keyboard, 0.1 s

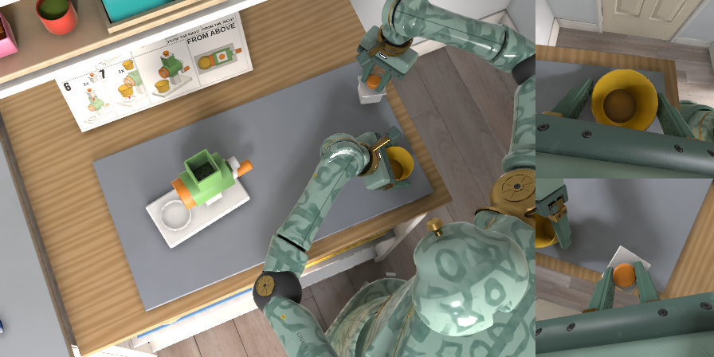R 229 1312 616, -16 97 -21, -80 0 60, 28. L 285 1384 452, 67 73 17, 25 -1 -97, 86. Base. Camera 2292, 0 96 29, 100 0 0

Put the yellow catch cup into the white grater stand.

R> x10 L> x3
